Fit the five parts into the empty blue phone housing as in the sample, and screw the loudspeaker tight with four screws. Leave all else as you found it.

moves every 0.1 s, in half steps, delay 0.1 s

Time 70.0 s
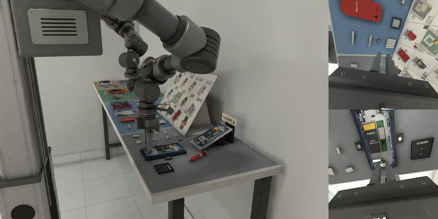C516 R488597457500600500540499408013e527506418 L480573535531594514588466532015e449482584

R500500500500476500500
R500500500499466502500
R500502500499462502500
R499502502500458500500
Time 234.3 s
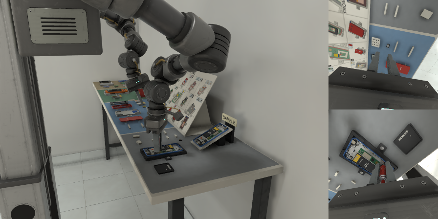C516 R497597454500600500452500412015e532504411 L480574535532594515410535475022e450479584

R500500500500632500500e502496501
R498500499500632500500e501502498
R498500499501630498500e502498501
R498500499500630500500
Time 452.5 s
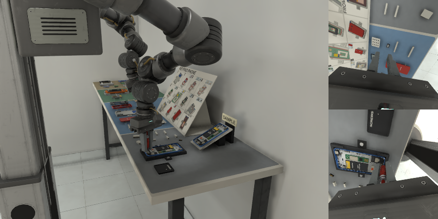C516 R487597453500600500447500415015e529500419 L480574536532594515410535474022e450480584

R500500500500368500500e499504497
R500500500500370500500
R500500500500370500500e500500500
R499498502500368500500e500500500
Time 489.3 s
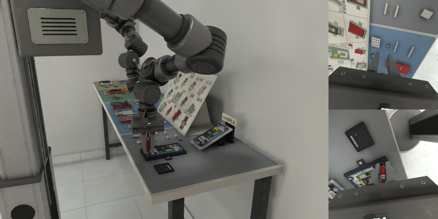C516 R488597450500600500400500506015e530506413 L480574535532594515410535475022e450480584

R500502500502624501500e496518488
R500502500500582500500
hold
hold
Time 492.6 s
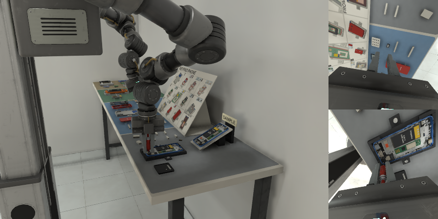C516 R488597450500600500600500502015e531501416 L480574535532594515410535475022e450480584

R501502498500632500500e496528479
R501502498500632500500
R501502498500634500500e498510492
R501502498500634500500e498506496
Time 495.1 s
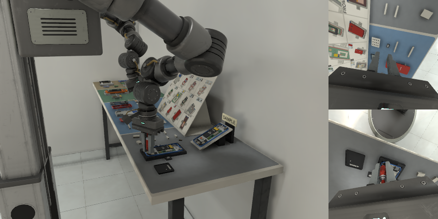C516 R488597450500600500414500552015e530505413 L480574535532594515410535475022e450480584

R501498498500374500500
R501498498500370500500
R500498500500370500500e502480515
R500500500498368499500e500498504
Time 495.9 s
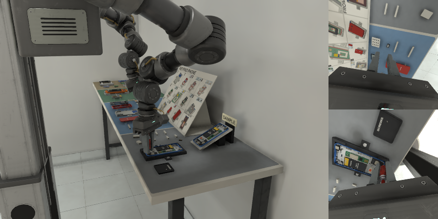C516 R488597450500600500466500406015e531500417 L480574535532594515410535475022e450480584

R500498500500370500500
R500500500500370500500e501502498
R500500500500368500500
R500500500500368500500e499504497
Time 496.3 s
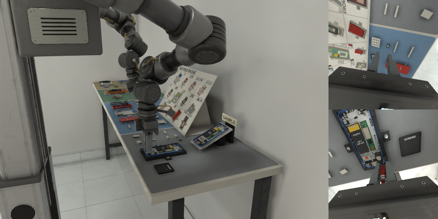C516 R488597450500600500551500414015e531500417 L480574535532594515410535475022e450480584

R500498500500368500500e500500500
R498500499500368500500e499508494
R498500499500368500500e499498502
R500500500500378500500e499504497
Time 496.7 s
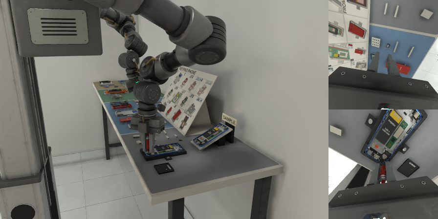C516 R488597450500600500599500486015e531500417 L480574535532594515410535475022e450480584

R500500500500418500500
R501500498500464500500
R500502500
R500504500500510500500
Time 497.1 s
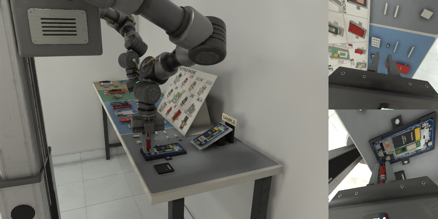C516 R488597450500600500598500522015e531500417 L480574535532594515410535474022e450480584

R500504500500550500500
R501502498500594500500
R501502498500622500500e493526484
R501502498500630500500
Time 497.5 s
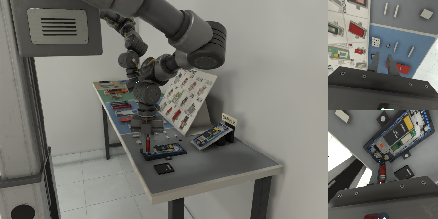C516 R488597450500600500595500470015e531504414 L480574535532594515410535475022e450480584

R500502500500632500500e497512493
R500502500500632500500e496510495
R500502500500632500500e498500503
R500502500500630500500e498504499
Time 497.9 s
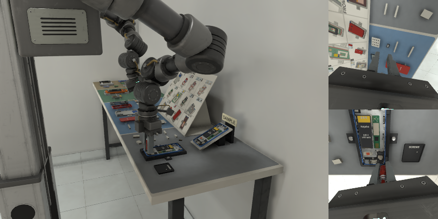C516 R488597450500600500536500407015e530506413 L480574535532594515410535475022e450480584

R501502498500630500500e500496504
R499504497500632500500e499504497
R499504497500630500500e499498502
R499504497500632500500e498506496
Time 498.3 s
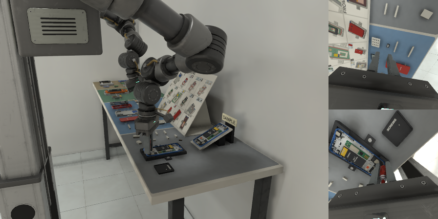C516 R488597450500600500450500413015e530506413 L480574535532594515410535475022e450480584

R499504497500630500500e499500502
R501504498500632500500e498508496
R500504500500630500500e500502500
R500504500500632500500e499510494
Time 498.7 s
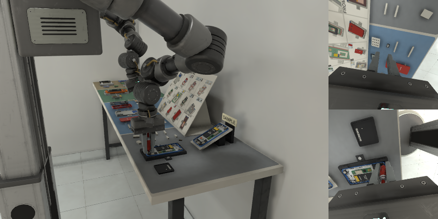C516 R488597450500600500401500484015e530506413 L480574535532594515410535474022e450480584

R500504500500632500500e498512492
R498504499502624501500e496516488
R500504500502580501500
R500504500500536500500
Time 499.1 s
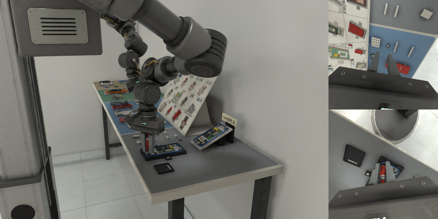C516 R488597450500600500418500558015e530508411 L480574535532594515410535475022e450480584

hold
hold
hold
R498500499
R498496499500490500500
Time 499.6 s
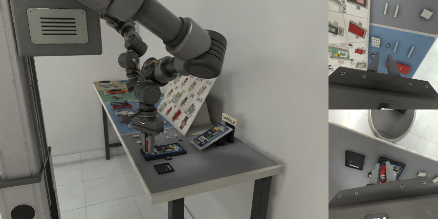C516 R488597450500600500421500561015e530508411 L480574535532594515410535475022e450480584

R500496500500448500500
R500496500500404500500
R500498500500376500500e509468520
R500498500500368500500
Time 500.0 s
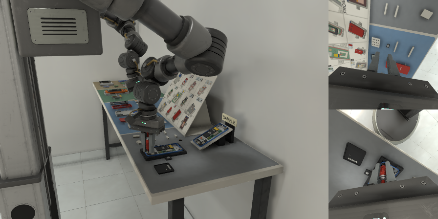C516 R488597450500600500403500524015e531505413 L480574535532594515410535474022e450480584

R503500499500368500500
R500500500500370500500
R500500500500368500500e501484510
R500498500500368500500e498502499
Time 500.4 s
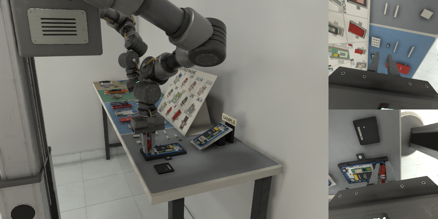C516 R488597450500600500421500439015e531500417 L480574535532594515410535475022e450480584

R500500500498370499500
R500500500498370499500e500504500
R500500500500368500500
R500500500500370500500e501506494
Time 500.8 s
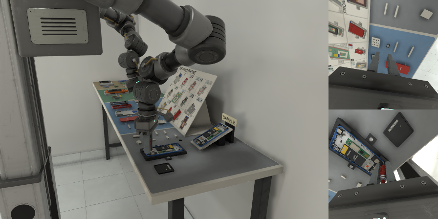C516 R488597450500600500498500400015e531500417 L480574535532594515410535474022e450480584

R500498500500368500500
R498500499500370500500e499504497
R500500500500368500500e500504496
R500500500500368500500e499506494
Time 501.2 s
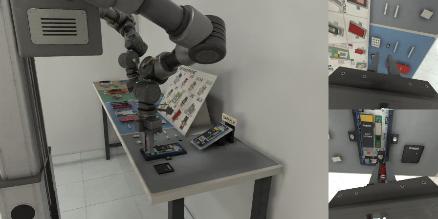C516 R488597450500600500576500435015e531500417 L480574535532594515410535475022e450480584

R500500500500368500500e500498500
R498500499500378500500e500500500
R498500499500418500500
hold
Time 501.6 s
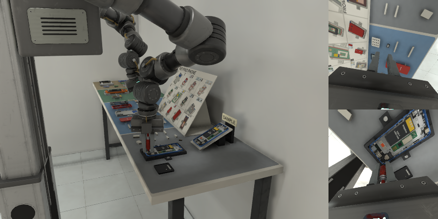C516 R488597450500600500599500514015e531500417 L480574535532594515410535474022e450480584

R500502500
R500504500500510500500
R500504500500550500500
R501502498500594500500
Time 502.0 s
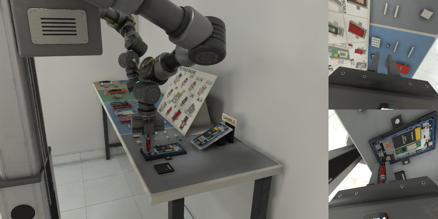C516 R488597450500600500599500517015e531501416 L480574535532594515410535475022e450480584

R501502498500622500500e497524482
R501502498500630500500
R500502500500630500500e495518490
R500504500500632500500e497512493
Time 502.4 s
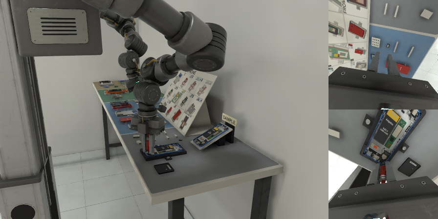C516 R488597450500600500580500441015e530506413 L480574535532594515410535475022e450480584

R500504500500632500500e501498503
R501502498500632500500e500502500
R501504498500632500500e500500500
R501504498500632500500e498506496
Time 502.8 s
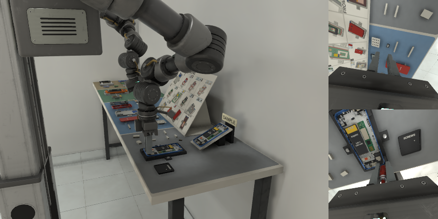C516 R488597450500600500504500400015e530506413 L480574535532594515410535474022e450480584

R501504498500632500500e500500500
R501504498501632498500e498508496
R501504498500630500500e500500500
R501504498500632500500e499504497
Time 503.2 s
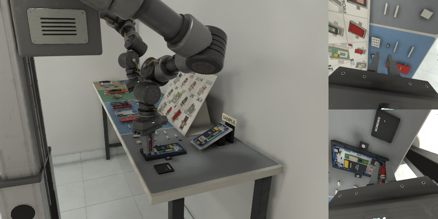C516 R488597450500600500425500434015e530506413 L480574535532594515410535475022e450480584

R500504500500632500500e501496503
R498504499500632500500e498508496
R498504499500632500500e496516491
R498504499502624501500e497518486
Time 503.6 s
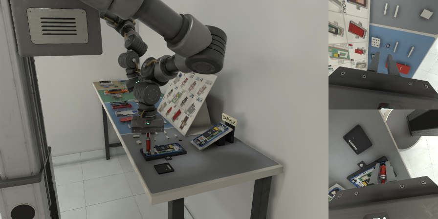C516 R488597450500600499402500517015e530507412 L480574535532594515410535474022e450480584

R500504500502582501500
R500504500500536500500
hold
hold
